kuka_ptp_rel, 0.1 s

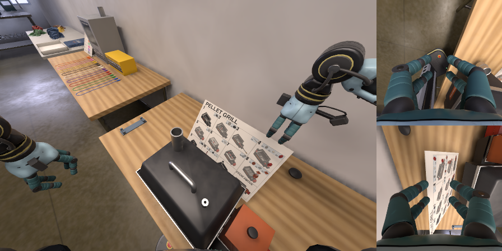R joints 113 73 -96 117 -76 101 90, 403 -297 336, 1 1 -100, -71 70 0, 39, tips 19 -27 131, 19 28 131, -19 28 132, -19 -28 131. L joints 112 109 -100 136 -87 102 -2, 291 389 267, 0 0 -100, 86 -51 0, 27, tips 18 22 131, 19 -22 131, -19 -22 131, -19 22 131. Torso joints 720. Base. Head 0 47. Camera 132 0 660, 68 0 -73, 0 -100 0

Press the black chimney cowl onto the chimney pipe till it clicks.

R: PTP_REL {A1 -0.87, A2 2.67, A3 0.07, A4 -2.27, A5 -1.79, A6 0.15, A7 -5.05}
R: GRIP(38.9)
L: GRIP(27.6)
